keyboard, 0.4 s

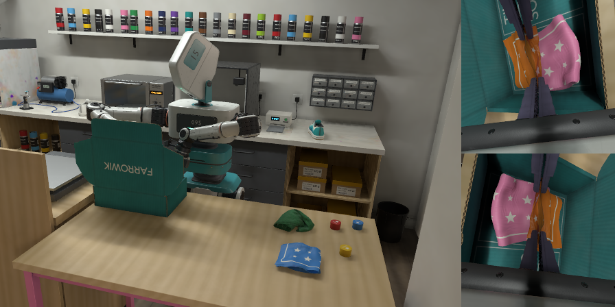R -354 686 1515, 31 85 -42, -24 -36 -90, 5. L -247 682 1499, -30 91 -28, 25 36 90, 3. Base. Camera 747, 1 32 95, 100 -4 0

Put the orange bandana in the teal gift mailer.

R> d3 f9 w13 i3 l1 x5 L> d3 f12 w10 i4 l1 x3
